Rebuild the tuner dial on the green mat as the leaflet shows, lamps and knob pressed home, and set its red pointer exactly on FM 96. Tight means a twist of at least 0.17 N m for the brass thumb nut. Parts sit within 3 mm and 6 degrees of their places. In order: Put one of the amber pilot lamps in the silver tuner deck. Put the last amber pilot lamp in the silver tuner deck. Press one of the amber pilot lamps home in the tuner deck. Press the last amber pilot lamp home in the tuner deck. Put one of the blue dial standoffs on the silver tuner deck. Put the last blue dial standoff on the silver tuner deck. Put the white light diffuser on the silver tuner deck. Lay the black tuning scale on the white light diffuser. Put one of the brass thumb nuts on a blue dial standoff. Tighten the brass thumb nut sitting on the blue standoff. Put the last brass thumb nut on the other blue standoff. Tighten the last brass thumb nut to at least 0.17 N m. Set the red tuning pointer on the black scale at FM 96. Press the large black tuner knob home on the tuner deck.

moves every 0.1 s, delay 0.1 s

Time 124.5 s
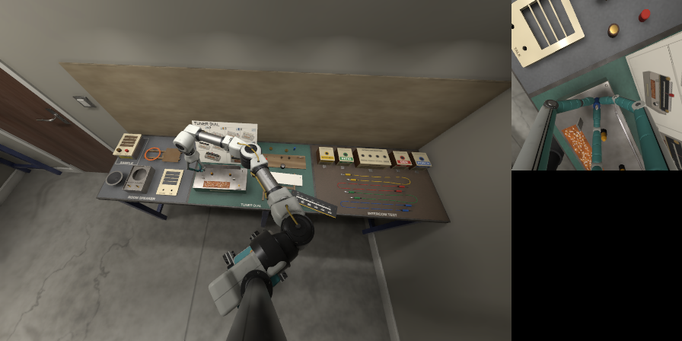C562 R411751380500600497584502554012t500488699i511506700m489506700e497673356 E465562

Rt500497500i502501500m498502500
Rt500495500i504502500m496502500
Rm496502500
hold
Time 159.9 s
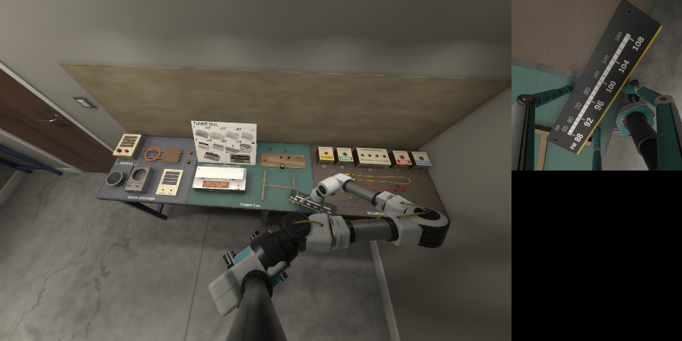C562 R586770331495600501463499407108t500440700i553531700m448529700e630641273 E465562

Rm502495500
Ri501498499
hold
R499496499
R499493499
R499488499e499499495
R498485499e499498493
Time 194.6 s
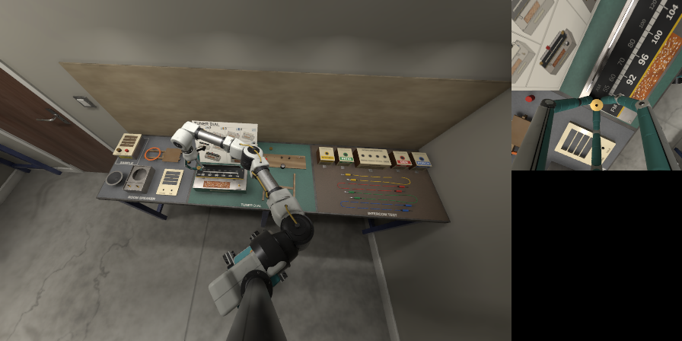C562 R411744380500600500470500405019t500485699i513508698m486508699e498677356 E465562

R500500498500578499500
R500500498500578500500
R500500498500578500500i481488493m521489492e496510496
R500500498500574500500
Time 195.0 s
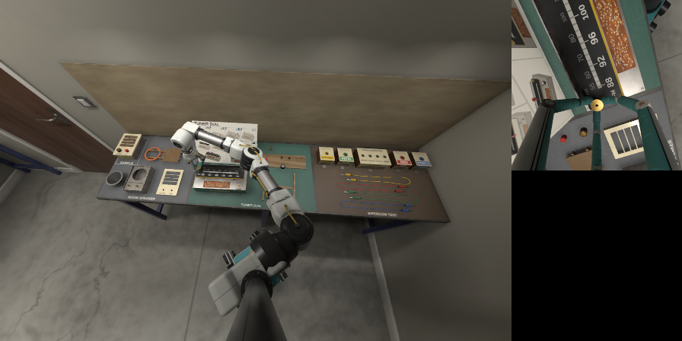C562 R411745380500600500408500460019t500485699i513509698m486508699e497679356 E465562

R500500498500555500500
Ri479489492m520487492
hold
hold
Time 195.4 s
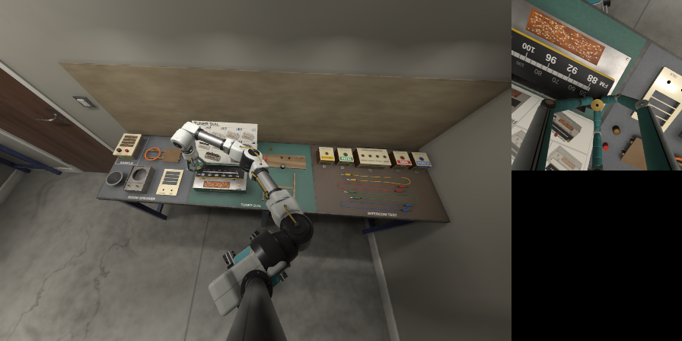C562 R411745380500600500401500516019t500485699i514508699m486509699e497680355 E465562

hold
hold
R500500498500492500500t500510497i484492494m516491494
R500500498500482500500t500503499i495497498m505497498
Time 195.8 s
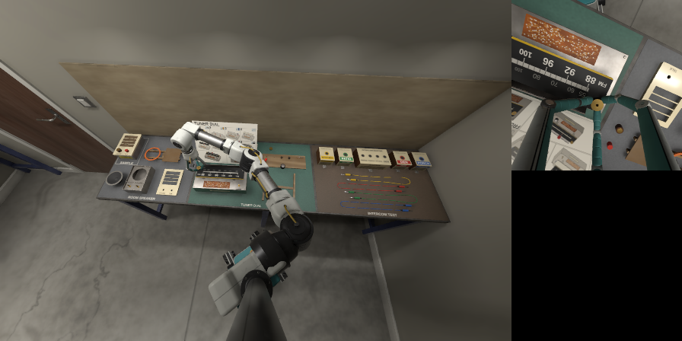C562 R411745380500600500402500518019t500485699i514508699m486509699e497681355 E465562

R500500498500461500500t500499500i501500500m500501500
R500500499500442500500t500499500i502500500m499501500
R500500499500428500500t500498500i502500500m500501500
R500499499500421500500t500498500i502500500m500501500
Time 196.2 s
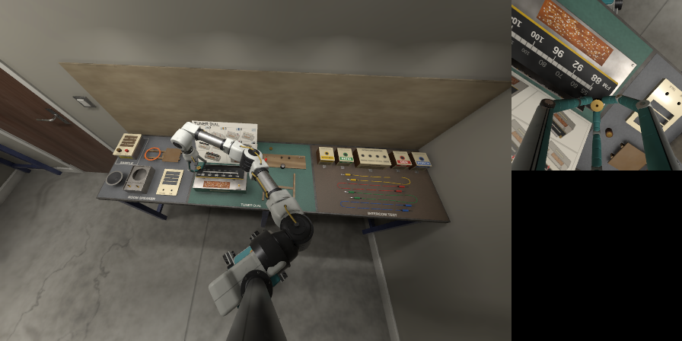C562 R411745380500600500403500476024t500483699i515510699m483510699e497679355 E465562

R500498498500419500500
R500498498500419500500
R500498498500419500500
R500498499500419500500
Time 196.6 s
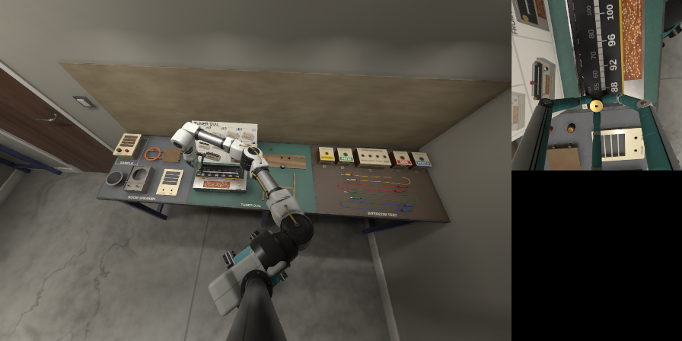C562 R411745380500600500457500410026t500482699i517510699m483510699e497677356 E465562

R500499499500419500500
R500499498500419500500
R500499498500419500500
R499498498500419501500
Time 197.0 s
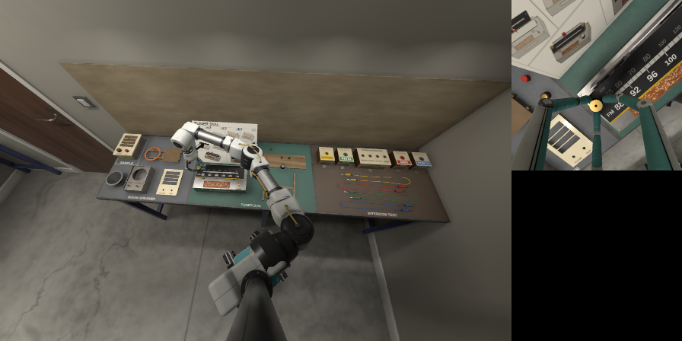C562 R412745380500600500542500409026t500481699i517510699m483510699e497675356 E465562

R499498498500418501500
R500499498500418500500
R500499498500418500500
R500499498500419500500
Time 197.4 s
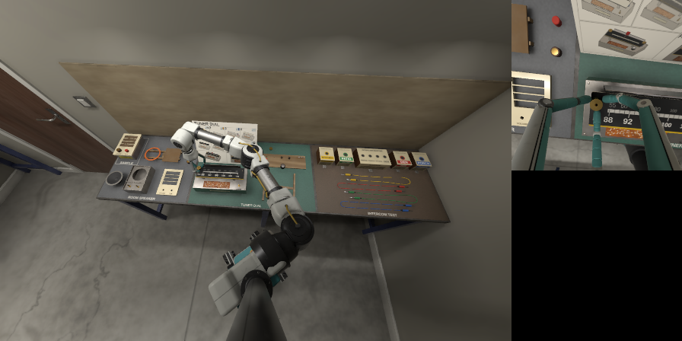C562 R411745380500600500597500475026t500481699i517510699m483510699e497674357 E465562

R500498498500419500500
R500498499500419501500t500501499
R500498499500419501500
R500499499500419500500
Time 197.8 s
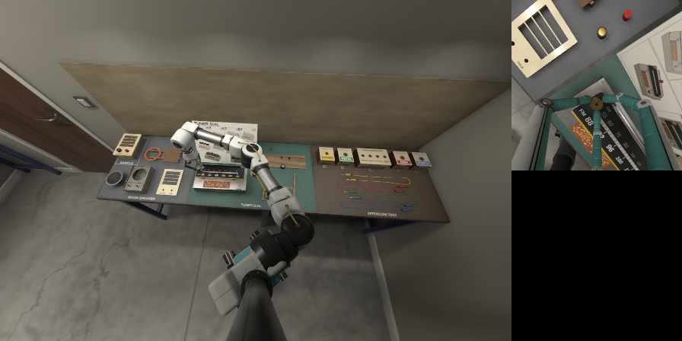C562 R411745380500600500580500559026t500481698i517510699m483510699e498672357 E465562

R501499498500419500500e499500500
R500499498500419500500t500500501
R500499498500418500500
R500499499500418500500
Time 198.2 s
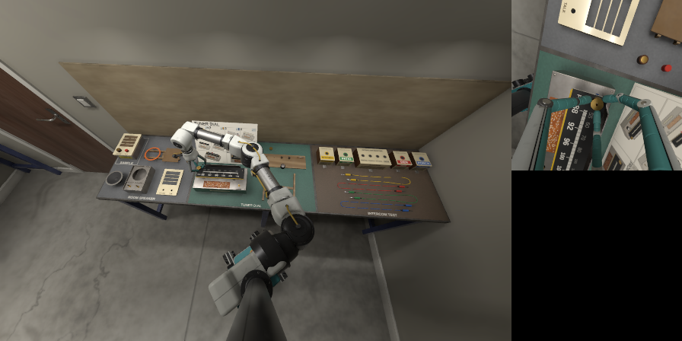C562 R411745380500600500505500600026t500481699i517510699m483510699e498671357 E465562

R500499499500418500500
R500499499500423500500
R500498498500444500500
R500498498500467500500
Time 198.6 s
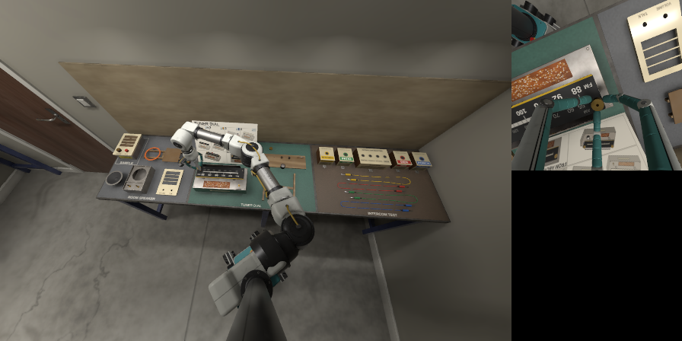C562 R411745380500600500427500569026t500481699i517510699m483510699e498670357 E465562

Rt500499500
Rt500498500i501500500m499500500
hold
hold
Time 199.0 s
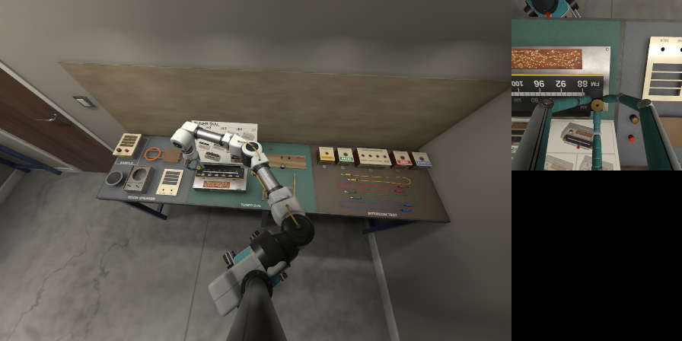C562 R411745380500600500415500553027t500480699i517510699m483510699e498670357 E465562

R499499499500501500500t500502500i499499500m502499500
R499499499500502500500t500504500i497498500m503498500
R499499499500505500500m503498500
R499499498500510500500t500504500i497498500m503498500
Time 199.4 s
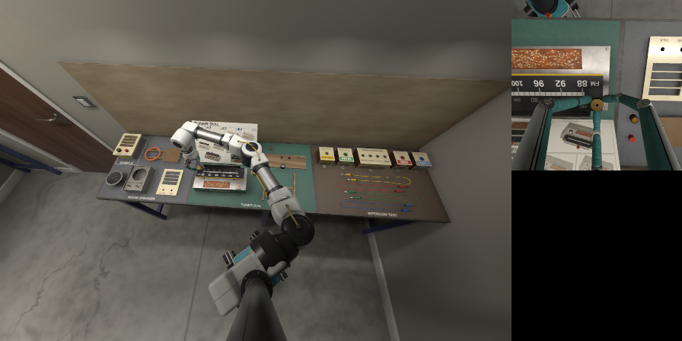C562 R411745380500600500416500555023t500483699i516509699m485509699e497670357 E465562

R500499498500521500500t500501500i499500500m501499500
R500499498500533500500t500507498i490495497m510494497
R500499498501549500500t500514495i481490493m518489493
R500499498501562500500t500518493i476488490m523485489
